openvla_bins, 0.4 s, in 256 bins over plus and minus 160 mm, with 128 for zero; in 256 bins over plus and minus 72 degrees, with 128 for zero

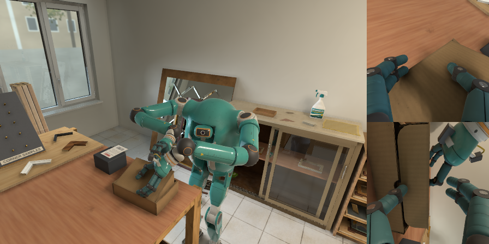R -123 179 938, -32 55 -77, -4 -82 -57, 69, tips 0 -46 145, 12 41 147, -12 41 147. L -170 245 838, -77 63 9, -29 -47 83, 70, tips 0 44 146, 12 -43 146, -12 -44 147. Base. Camera 637, 2 -93 -38

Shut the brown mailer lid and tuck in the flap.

129 128 129 128 128 128 110 128 132 128 128 128 128 128 128 128 129 128 129 125 127 130 144 128 128 128 128 128 128 128 128 128 128 128 128
